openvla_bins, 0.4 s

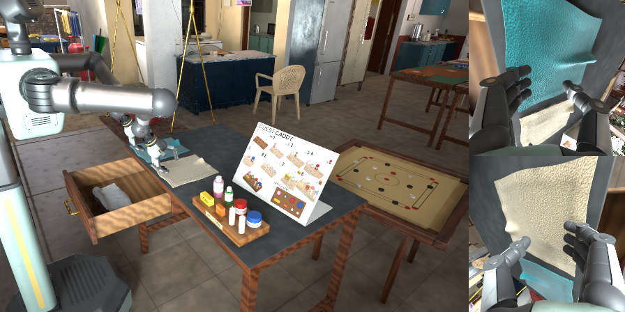R -302 33 1473, 39 64 66, -69 68 -25, 55, tips 0 -37 145, 23 36 147, 0 36 147, -23 35 147. L -469 -70 1662, 39 63 68, 69 -68 23, 52, tips 0 36 145, 23 -34 147, 0 -34 147, -23 -34 147. Base. Camera 1565, 4 -89 -45

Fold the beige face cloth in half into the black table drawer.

157 127 121 106 115 155 84 128 135 126 128 125 127 128 124 127 128 124 127 173 134 106 106 115 153 90 128 126 127 128 130 128 128 129 128 128 129 128 128 128 128
